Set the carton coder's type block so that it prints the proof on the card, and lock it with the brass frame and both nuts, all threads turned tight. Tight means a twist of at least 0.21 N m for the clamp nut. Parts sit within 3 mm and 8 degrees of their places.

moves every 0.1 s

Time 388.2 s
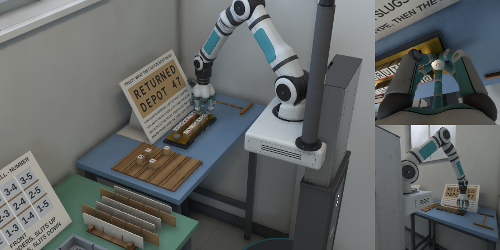C531 R514791774501600500596499473023t500481645i518493646m513516645r491516645l484495645e555649725

R501498500500507500500
R501498500500507500500i466515472m479474476r514470476
R501498500500507500500
R501498500500507500500
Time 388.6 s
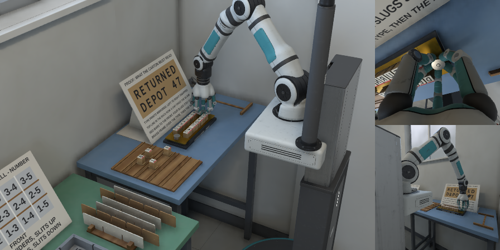C531 R514791774501600500594499465023t500482645i518493646m512517645r491516645l484495645e555649725

hold
hold
Rt500521487i469513477m482476481r513473480l527506481
R502498500500499500500t500509495i486506492m492489493r505488493l512503493
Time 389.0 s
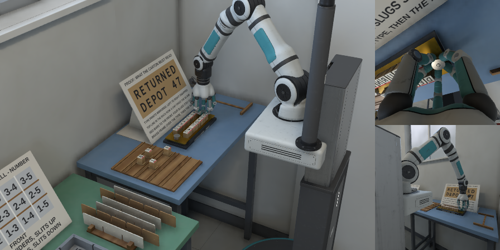C531 R514791774501600500593499463023t500481645i519493646m512517645r491516645l484495645e555649725

R502497500500494500500t500499500i499500500m500499500r500500501l500501500
R501497500500489500500i501500500m501500500r500501500l499500500
R501497500500484500500m501500500
R501498500500481500500t500500499i500500499m501500499r500501499l500501499
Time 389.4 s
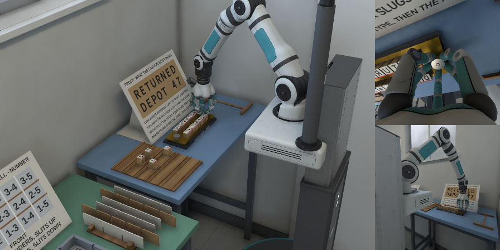C531 R514791774501600500598499481027t500479646i521493647m513519646r489518646l481493646e555649725

R501500500500481500500t500498499i501499499m501501499r499501499l499501499
R501501500500484500500t500501500i495502498m498497499r501496499l505502498
R501500499500490500500t500511495i483506491m490486492r509485492l517506491
Rt500520490i472510482m483477484r516476483l528510482
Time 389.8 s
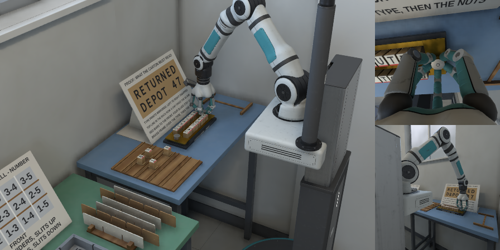C531 R514791774501600501600499501023t500481645i520494646m512517645r489516645l482493646e555649725

Rt500520488i469510478m482476480r518475479l531511478
Rt500515492i474508484m486481486r514480485l525509484
R501499500i475507484
hold
R501499500500503500500t500515491i475506484r515481485l525510483
R501499500500506500500
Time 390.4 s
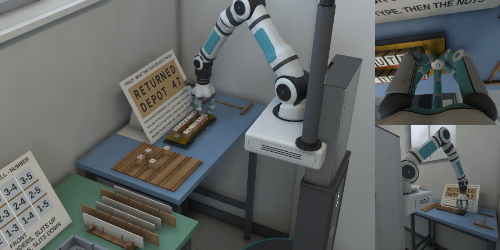C531 R514791774501600500600499499022t500482645i519494646m512516645r489516645l482493646e555649725

R501499500500507501500
R501499500500506501500
R501499500500506500500
R501499500500507500500m484483486l525508483
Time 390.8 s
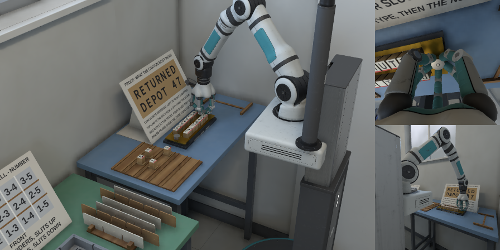C531 R514791774500600500599500488022t500482645i519493646m514515645r491517645l482495646e555649725

R501499500500507500500t500517489i472509480m481481483r514477482l528508480
R501499500500507500500t500519487i469511477m478478480r515474479l531509477
R501499500500507500500t500522486i467512474m476476477r517471476l533510474
R501499500500507500500m476477477r516471476
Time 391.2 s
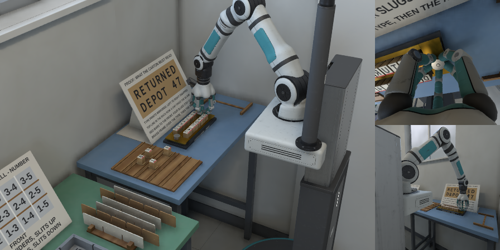C531 R514791774500600500598500478022t500482644i518492645m515514645r492517645l483495645e555649725

R501499500500507500500t500521486i468513475l532509475
R501499500500507500500m474478476r515470476
R502499500500507500500
R502499499500507500500
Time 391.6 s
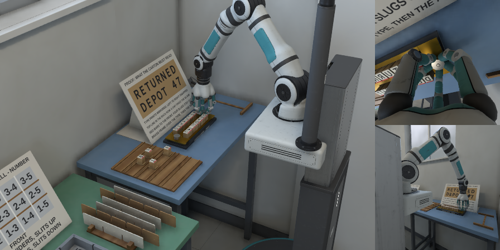C531 R514791774500600500595500470022t500482644i518492645m515514644r492518645l483495645e555649725

R502499499500508500500i469515475m473479476r513469476l532508475
R502499499500507500500
R502499499500505500500
Rt501521486i469516475m472480476r513468476l533507475
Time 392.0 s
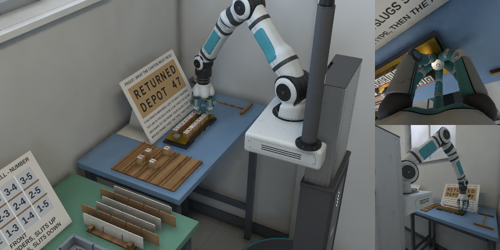C531 R514791774500600500593500462022t500482644i518492645m515514644r492518645l483495645e555649725

hold
hold
R501499499500500500500t500511494i483509490m486487490r508483490l518504490
R501499499500498500500t500501500i499500500m500499500r501500500l500501500
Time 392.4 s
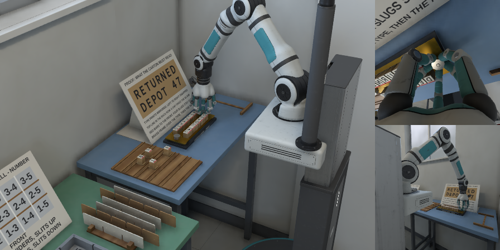C531 R514791774500600500593500464023t500482645i518492646m515514645r492518645l483494645e555649725

R502498500500496500500t500499500i500499500m500501500r500501500l499500500
R502498500500494500500
R501497500500493500500t500500499i500500499m500500499r500500499l500500499
R501495499500493500500t500500499i500500499m500500499r500500499l500501499
